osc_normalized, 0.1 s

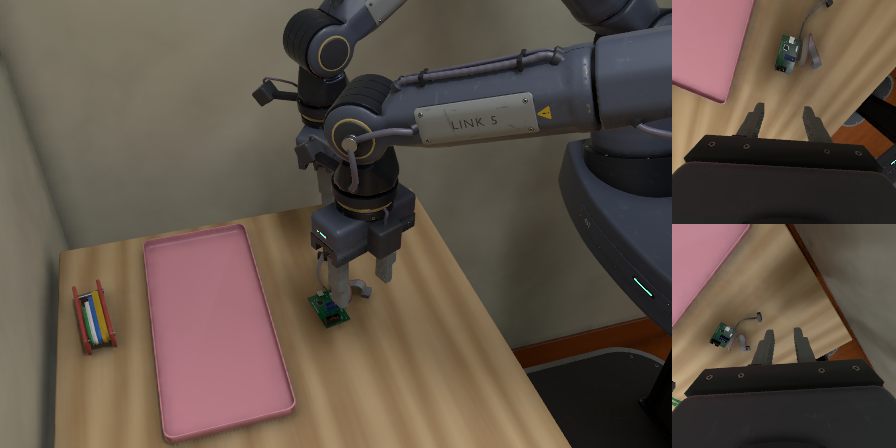R 541 -174 87, -7 4 -100, -56 -83 1, 28. L 563 25 104, 0 0 -100, -93 -37 0, 56. Camera 748 563 675, -21 -73 -65, -96 28 0

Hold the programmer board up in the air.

[0.001, 0.000, -0.003, 0.000, 0.000, 0.000, 0.50, 0.030, -0.045, -0.101, 0.001, -0.002, -0.087, -0.01]
